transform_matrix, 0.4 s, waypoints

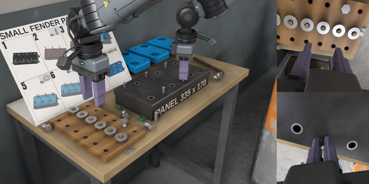R 85 -96 62, 0 0 -100, 50 -87 0, 8. L 130 260 112, 0 0 -100, -100 0 0, 41. Base. Camera -434 688 511, 60 -64 -48, -74 -68 -1
right matrix: 0.868 0.497 0.000 0.085 0.497 -0.868 0.004 -0.096 0.002 -0.004 -1.000 0.062; gripper: 0.008
left matrix: -0.002 -1.000 0.001 0.130 -1.000 0.002 0.000 0.260 0.000 -0.001 -1.000 0.112; gripper: 0.041
base: 0.000 0.000 0.000

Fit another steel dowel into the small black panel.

right matrix: 0.868 0.497 0.000 0.085 0.497 -0.868 0.005 -0.096 0.002 -0.004 -1.000 0.058; gripper: 0.024
left matrix: -0.002 -1.000 -0.001 0.130 -1.000 0.002 0.000 0.261 0.000 0.001 -1.000 0.112
base: 0.000 0.001 0.000
